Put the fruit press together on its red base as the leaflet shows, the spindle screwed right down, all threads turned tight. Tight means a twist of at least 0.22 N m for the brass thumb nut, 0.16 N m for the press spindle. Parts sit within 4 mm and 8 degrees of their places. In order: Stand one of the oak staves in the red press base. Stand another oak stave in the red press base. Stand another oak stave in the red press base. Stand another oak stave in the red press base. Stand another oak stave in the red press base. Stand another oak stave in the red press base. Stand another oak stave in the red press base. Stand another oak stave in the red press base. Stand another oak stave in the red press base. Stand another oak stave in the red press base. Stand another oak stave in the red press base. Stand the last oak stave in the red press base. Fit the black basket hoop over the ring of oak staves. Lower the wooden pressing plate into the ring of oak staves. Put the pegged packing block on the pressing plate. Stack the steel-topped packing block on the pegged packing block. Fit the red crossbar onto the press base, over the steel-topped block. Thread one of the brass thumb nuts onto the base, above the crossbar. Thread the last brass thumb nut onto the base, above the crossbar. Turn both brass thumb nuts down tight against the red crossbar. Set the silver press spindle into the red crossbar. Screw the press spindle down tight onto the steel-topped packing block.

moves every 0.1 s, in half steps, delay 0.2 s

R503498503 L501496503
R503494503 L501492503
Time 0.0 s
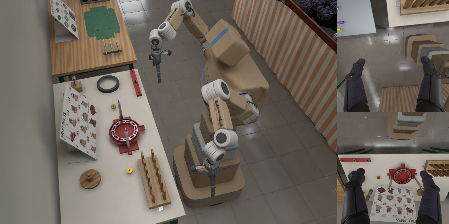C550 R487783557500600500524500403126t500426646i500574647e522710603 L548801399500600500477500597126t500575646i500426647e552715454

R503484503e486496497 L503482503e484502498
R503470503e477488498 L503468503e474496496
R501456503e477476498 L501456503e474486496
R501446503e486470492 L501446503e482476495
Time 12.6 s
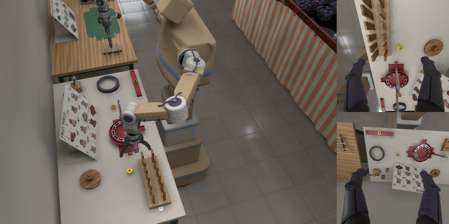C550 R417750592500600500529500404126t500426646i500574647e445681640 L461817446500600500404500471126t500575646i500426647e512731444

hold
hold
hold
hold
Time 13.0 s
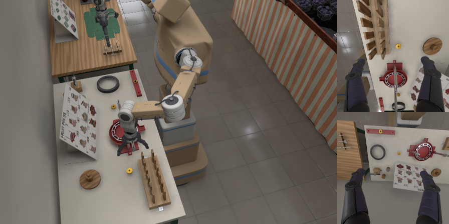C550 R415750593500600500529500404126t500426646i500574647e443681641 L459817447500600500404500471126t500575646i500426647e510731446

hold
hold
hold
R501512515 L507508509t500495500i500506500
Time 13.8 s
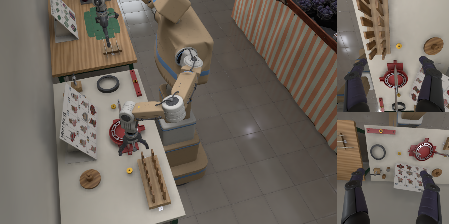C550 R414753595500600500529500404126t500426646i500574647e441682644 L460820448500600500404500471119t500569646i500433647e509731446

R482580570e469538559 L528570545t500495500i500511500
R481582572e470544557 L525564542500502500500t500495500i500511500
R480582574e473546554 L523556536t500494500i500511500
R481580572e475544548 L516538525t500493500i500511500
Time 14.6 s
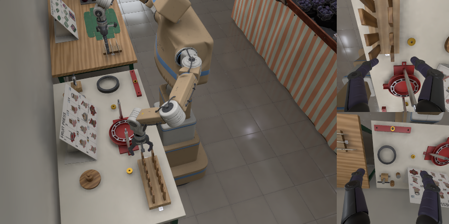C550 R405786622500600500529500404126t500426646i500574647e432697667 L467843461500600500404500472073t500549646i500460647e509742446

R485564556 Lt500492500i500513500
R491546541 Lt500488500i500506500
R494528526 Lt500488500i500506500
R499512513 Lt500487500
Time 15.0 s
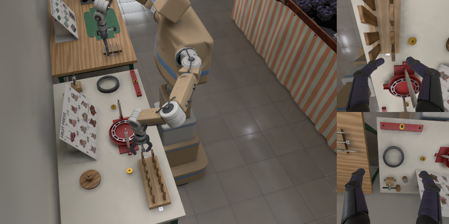C550 R401802636501600500529500404126t500426646i500574647e429710677 L468844462500600500404500472048t500539646i500474647e509742446

R500502504 Lt500496499i500508498
Lt500486495i500523491
Lt500495498i500505498
Lt500488497i500511496
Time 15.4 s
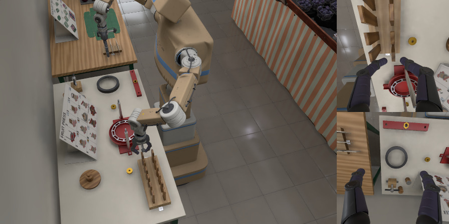C550 R400806639500600500529500404126t500426646i500574647e429712679 L468844462500600500404500472029t500525647i500479647e509742446

Lt500503502i500487504
R504496501 L502498501
R506494502
L502498501t500502501
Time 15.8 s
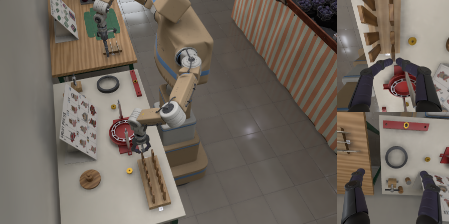C550 R400806639500600500529500404126t500426646i500574647e428712679 L468844462500600500404500472006t500515643i500493642e509742446

Li500498501
hold
hold
L500520500
L500538500t500496500i500505500
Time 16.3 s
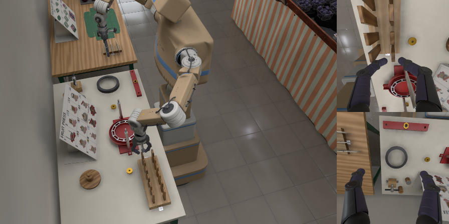C550 R400805639500600500529500404126t500426646i500574647e429712679 L468844462500600500404500472024t500520646i500480647e509742446

L501538498
L502526501t500496500i500505500
L502512501t500496500i500505500
Lt500496500i500505500
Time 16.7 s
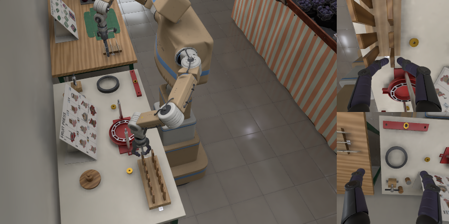C550 R400805639500600500529500404126t500426646i500574647e429712679 L467850462500600500404500472018t500518646i500483647e507746447

L501500503t500496500i500506500
Lt500496500i500506500
L502500501t500499500i500502499
L502496501t500495498i500508496
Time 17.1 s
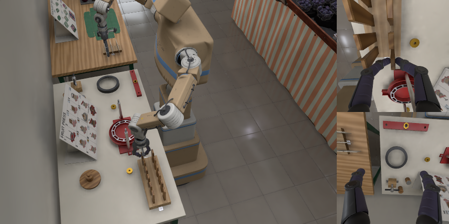C550 R400805639500600500529500404126t500426646i500574647e429712679 L467852462500600500404500472009t500513646i500488647e506747448

L504484501t500491495i500515492
L502466501t500487494i500519491
L502442501
L502428507
L498432527500508500500
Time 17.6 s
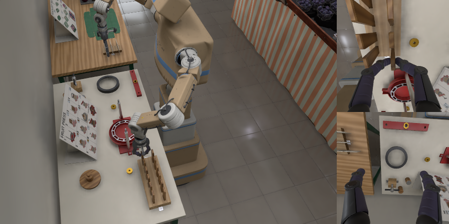C550 R400805639500600500529500404126t500426646i500574647e429712679 L467849462500600500404500472005t500511645i500490646e507745447

L495446552500518500500
L491468584500528500500
L488488605500534500500e431498529
R501498503 L486500617501538498500e413500542
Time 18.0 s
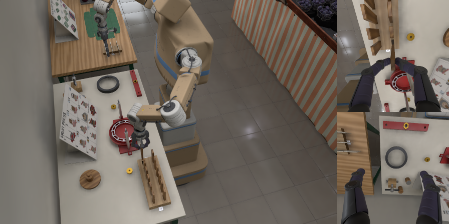C550 R400805639500600500529500404126t500426646i500574647e429712679 L467837467499600500403499477005t500511645i500490646e509740446

L483500613501538498500e412506550
L475498610501540498500e410512562
L465498604500540500500e414508568
L449500594502540501500e420504575
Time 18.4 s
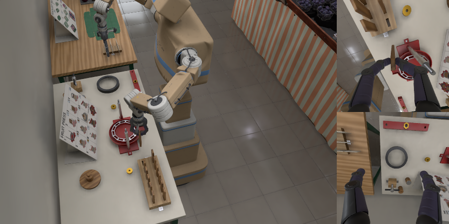C550 R400805639500600500529500404126t500426646i500574647e429712679 L464836486500600500400500499005t500511645i500490646e493740454

L438500590502540501500
L428498577502540501500
L418498569500538500500
L410498562499538502500
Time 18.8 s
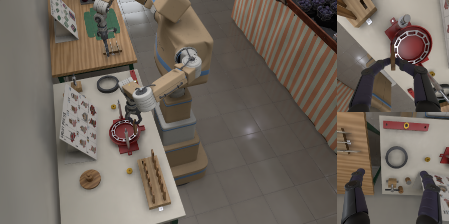C550 R400805639500600500529500404126t500426646i500574647e429712679 L452836509500600500405500532005t500511645i500490646e476741469

L406498561501538503500
L414498551501534503500
L426502542501530503500
L454512525501518503500
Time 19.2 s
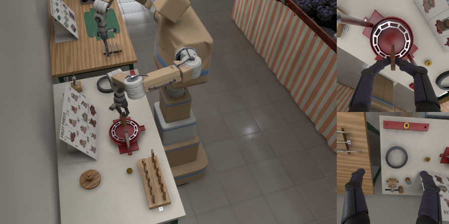C550 R400806640500600500529500404126t500426646i500574647e429712679 L434836523501600500418501557005t500511645i500490646e464741488

L481522510499508502500
L498516499
L503506497
hold
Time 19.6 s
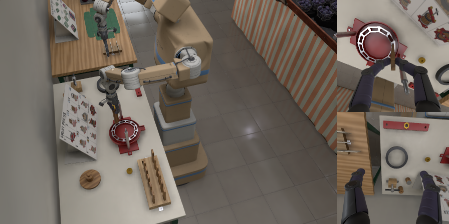C550 R400806640500600500529500404126t500426646i500574647e429712679 L422839530501600500427500569005t500511645i500490646e461743502

hold
hold
hold
L506496496
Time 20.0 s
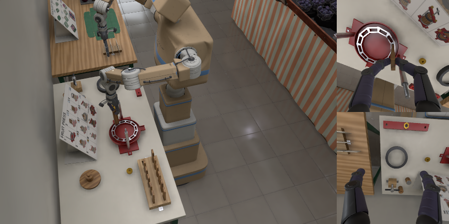C550 R400805640500600500529500404126t500426646i500574647e429712679 L422840530500600500427500569005t500511645i500490646e461744502

hold
hold
hold
L503500497502500501500
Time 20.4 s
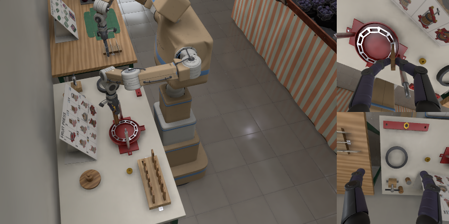C550 R400806640500600500529500404126t500426646i500574647e429712679 L422840529500600500427500569005t500511645i500490646e461743501

L503502499
L504506500
L504510500
L503512499
L503510499
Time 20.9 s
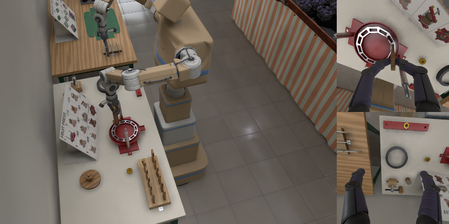C550 R400806640500600500529500404126t500426646i500574647e429712679 L422841529500600501427500569005t500511645i500490646e461744501

L505506498
L505500498
hold
hold
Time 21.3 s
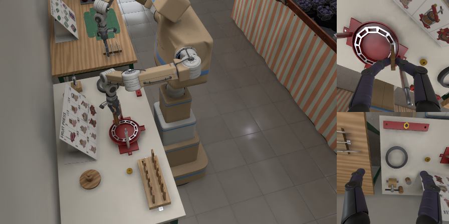C550 R400806640500600500529500404126t500426646i500574647e429712679 L422844529500600501427500569005t500511645i500490646e461746502

L504506500
L504512500
L503514499
L503508499t500491496i500513494
Lt500497499i500505499
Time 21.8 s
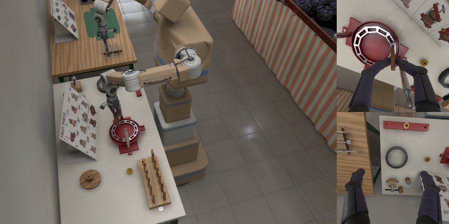C550 R400806640500600500529500404126t500426646i500574647e429712679 L423845529500600501427500569005t500511645i500490646e461747502

L505496498t500501500i500499500
L503490497t500503500i500497500
L503484497t500505500i500495500
L504474500t500508500i500491500
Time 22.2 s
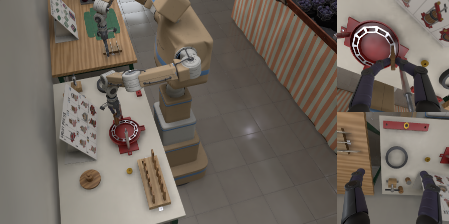C550 R400806640500600500529500404126t500426646i500574647e429712679 L422847529500600501427500569007t500512646i500489647e461748503

L507460498t500506500i500493500
L519446488500494500500t500503500
L538444474500488500500
L562466455501478498500
